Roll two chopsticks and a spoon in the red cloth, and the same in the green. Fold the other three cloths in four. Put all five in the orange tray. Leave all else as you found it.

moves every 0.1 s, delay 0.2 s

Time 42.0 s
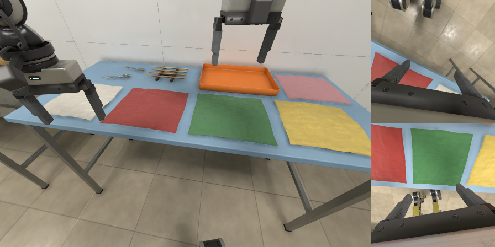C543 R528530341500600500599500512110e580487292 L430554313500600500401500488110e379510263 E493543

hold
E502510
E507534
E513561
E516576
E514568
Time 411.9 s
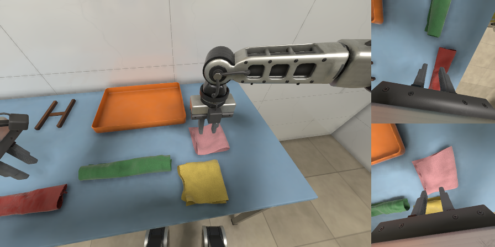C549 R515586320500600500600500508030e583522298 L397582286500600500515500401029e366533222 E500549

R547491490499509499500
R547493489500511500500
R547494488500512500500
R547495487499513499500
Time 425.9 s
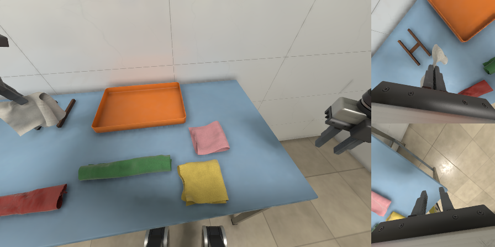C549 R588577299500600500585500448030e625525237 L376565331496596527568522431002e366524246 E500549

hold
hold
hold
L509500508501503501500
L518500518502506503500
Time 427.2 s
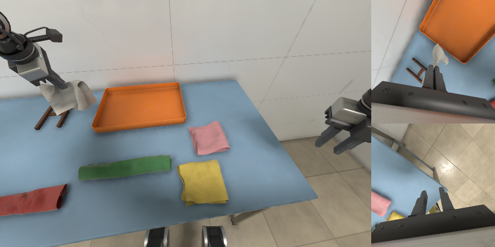C549 R588577299500600500585500448030e625525237 L396565353494592538546537419002e373524265 E500549

L524503531504510505500e517497524
L522503530504508504500
L520504529504507504500
L519506528504507504500
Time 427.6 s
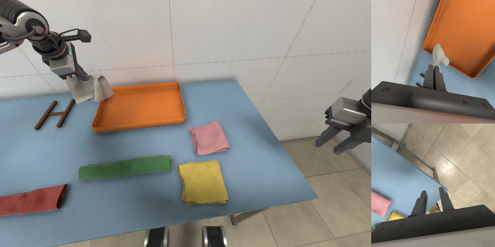C549 R588577299500600500585500448030e625525237 L408566368493588546528546416002e382523279 E500549

L518508528503506504500
L516508526503506504500
L512507520503505503500
L507504513502503502500
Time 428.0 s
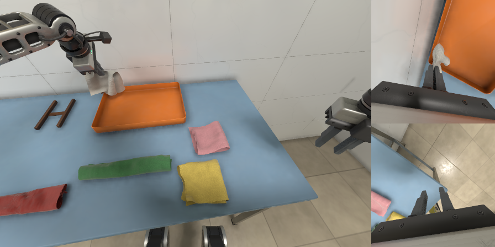C549 R588577299500600500585500448030e625525237 L416569381492586551517552416002e390525288 E500549

L503502506
hold
hold
L500500500
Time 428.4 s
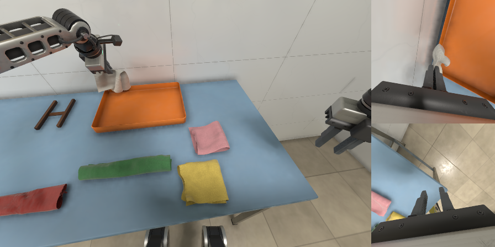C549 R588577299500600500585500448030e625525237 L419571385492584553512554417002e393525290 E500549

hold
L500500500
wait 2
L510501502
L522502504499500500500
L532504506498500500500
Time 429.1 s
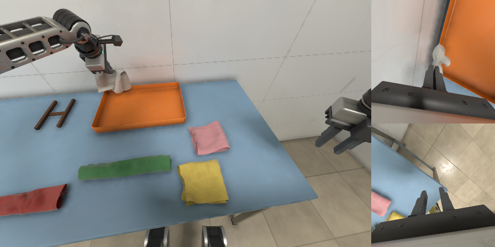C549 R588577299500600500585500448030e625525237 L419571385492584553513554417002e393525290 E500549

L534506506498500500500
L530509503498500500500
L523512501498500500500
L513514498498501500500
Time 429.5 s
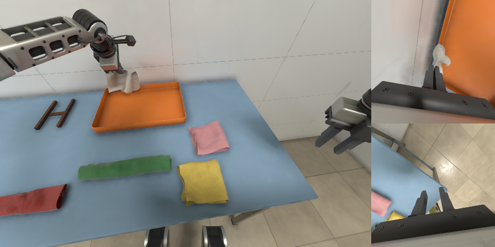C549 R588577299500600500585500448030e625525237 L431572388492585551513552415002e401526296 E500549

L506516495497501499500
L503519494497500499500
L502521495
L501519494499500500500
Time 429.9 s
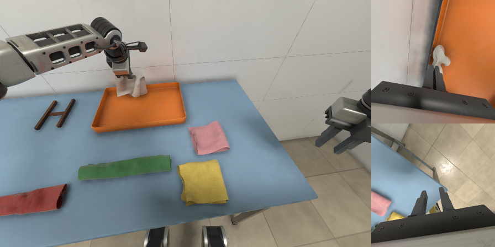C549 R588577299500600500585500448030e625525237 L437578387493587548512549414002e405528298 E500549

L497517493499500500500
L493514491
L490513489
L487512488
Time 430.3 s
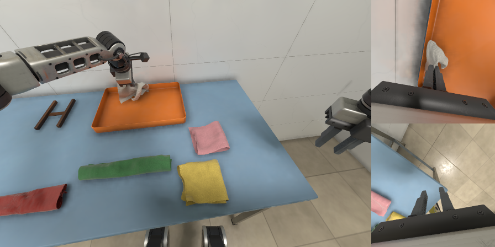C549 R588577299500600500585500448030e625525237 L437587384493588546513547413002e404531297 E500549

L487512489
L489511489501500500500
L490511488
L489510487502500500500
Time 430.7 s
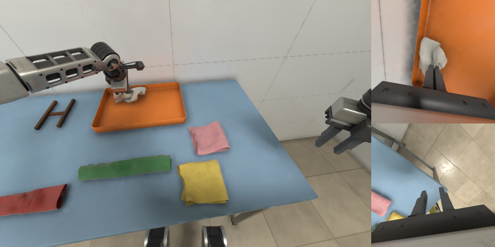C549 R588577299500600500585500448030e625525237 L432592379493588546513547413002e398533293 E500549

L489509488
L491507490501500500500
L495505493
L497503497
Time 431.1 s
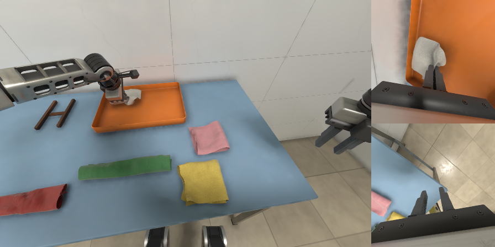C549 R588577299500600500585500448030e625525237 L428596374493587549513549414002e392535289 E500549

L499501499
hold
hold
L498502497501500501500
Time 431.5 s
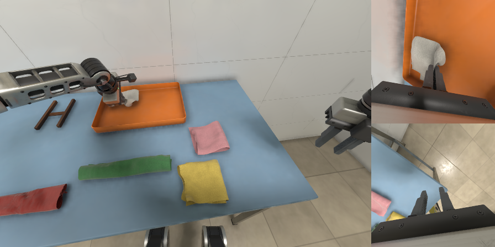C549 R588577299500600500585500448030e625525237 L426598372493587549513549414002e390535287 E500549

L496505494502500501500
L495508490503500500500
L494508488504500500500
L496508487
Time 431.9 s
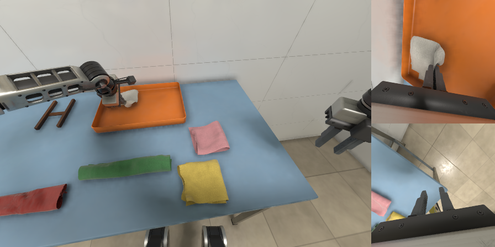C549 R588577299500600500585500448030e625525237 L425599370492586551512552415002e388536285 E500549

L497507488
L498505491500500501500
L499504493
L499503496500500500500
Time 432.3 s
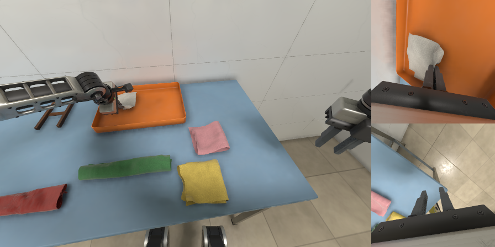C549 R588577299500600500585500448030e625525237 L424602366492584554512554417003e385537281 E500549

hold
hold
hold
L500500502499500500511
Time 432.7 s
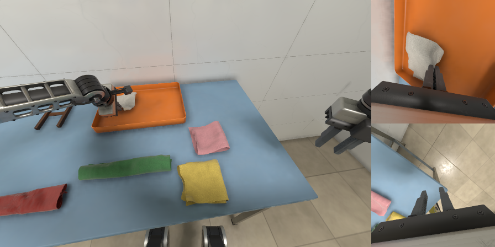C549 R588577299500600500585500448030e625525237 L423602364492584554512555417003e384537280 E500549

L500499504499500500517
L500496501498500500500
L500492495497500500500
L501490488497500500500
L504489484496499499504e495490496
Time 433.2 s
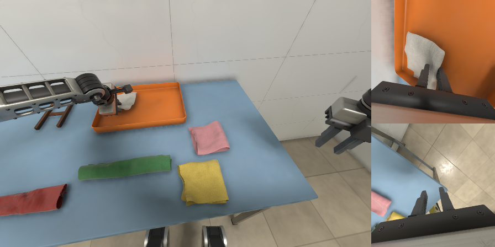C549 R588577299500600500585500448030e625525237 L423601364492585552512553416020e384536280 E500549

L508485483493496497500
L511481484491493495504
L515476486489492495500
L518472487489492495500
